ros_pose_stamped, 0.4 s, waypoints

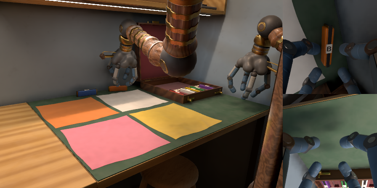R 405 -374 73, 27 -7 -96, 69 70 15, 60, tips 0 -40 179, 40 0 179, 0 40 179, -39 0 179. L 840 19 60, 38 -4 -92, 72 64 27, 57, tips 0 38 178, 38 0 178, 0 -38 179, -38 0 179. Base. Camera -223 471 324, 85 -46 -28, -47 -88 3
right_pose: {position: {x: 0.4054, y: -0.3744, z: 0.0730}, orientation: {x: 0.384, y: 0.912, z: 0.021, w: 0.142}}
right_gripper: {position: 0.0595}
right_thumb: {thumb_x: 0.0000, thumb_y: -0.0395, thumb_z: 0.1786}
right_index: {index_x: 0.0396, index_y: -0.0003, index_z: 0.1788}
right_middle: {middle_x: 0.0000, middle_y: 0.0396, middle_z: 0.1792}
right_ring: {ring_x: -0.0393, ring_y: 0.0003, ring_z: 0.1788}
left_pose: {position: {x: 0.8403, y: 0.0190, z: 0.0599}, orientation: {x: 0.422, y: 0.885, z: 0.065, w: 0.186}}
left_gripper: {position: 0.0569}
left_thumb: {thumb_x: 0.0000, thumb_y: 0.0381, thumb_z: 0.1784}
left_index: {index_x: 0.0379, index_y: -0.0002, index_z: 0.1784}
left_middle: {middle_x: 0.0000, middle_y: -0.0384, middle_z: 0.1787}
left_ring: {ring_x: -0.0378, ring_y: -0.0001, ring_z: 0.1785}
base: {forward: 0.0000, left: 0.0000, turn_left: 0.000}

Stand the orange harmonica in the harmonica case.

right_pose: {position: {x: 0.4053, y: -0.3744, z: 0.0731}, orientation: {x: 0.384, y: 0.912, z: 0.021, w: 0.142}}
right_thumb: {thumb_x: 0.0000, thumb_y: -0.0392, thumb_z: 0.1786}
right_index: {index_x: 0.0397, index_y: -0.0003, index_z: 0.1788}
right_middle: {middle_x: 0.0000, middle_y: 0.0391, middle_z: 0.1791}
right_ring: {ring_x: -0.0388, ring_y: 0.0003, ring_z: 0.1788}
left_pose: {position: {x: 0.8467, y: 0.0166, z: 0.0320}, orientation: {x: 0.422, y: 0.885, z: 0.065, w: 0.186}}
left_thumb: {thumb_x: 0.0000, thumb_y: 0.0384, thumb_z: 0.1785}
left_index: {index_x: 0.0383, index_y: -0.0002, index_z: 0.1786}
left_middle: {middle_x: 0.0000, middle_y: -0.0381, middle_z: 0.1795}
left_ring: {ring_x: -0.0379, ring_y: -0.0001, ring_z: 0.1785}
base: {forward: 0.0002, left: -0.0001, turn_left: 0.000}
